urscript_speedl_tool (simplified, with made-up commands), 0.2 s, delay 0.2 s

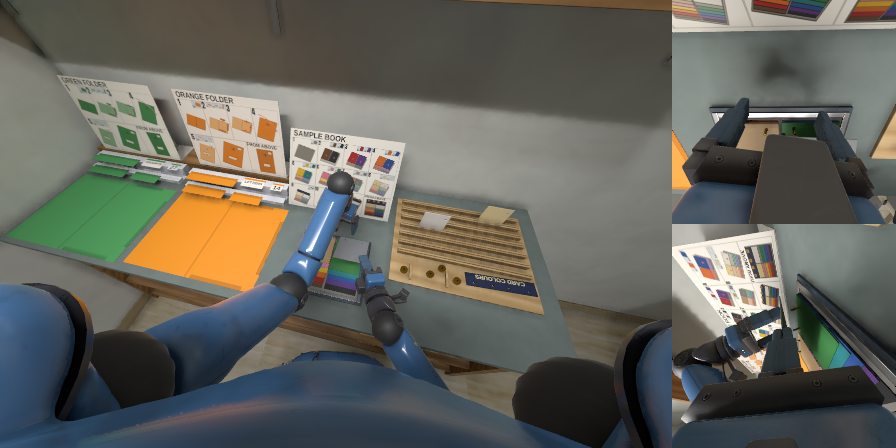R 88 650 325, -17 28 95, -4 96 -29, 1. L 17 669 474, 1 100 8, 91 2 -41, 94. Base. Camera 731, 0 81 58, 100 0 0

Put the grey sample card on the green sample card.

right: speedl(in_tool([0.000, 0.003, 0.005, 0.00, 0.00, 0.00]), a=5)
right: rq_move(254)
left: speedl(in_tool([0.000, 0.000, 0.000, 0.00, 0.00, 0.00]), a=5)
left: rq_move(0)
set_base([0.000, 0.000, 0.00])
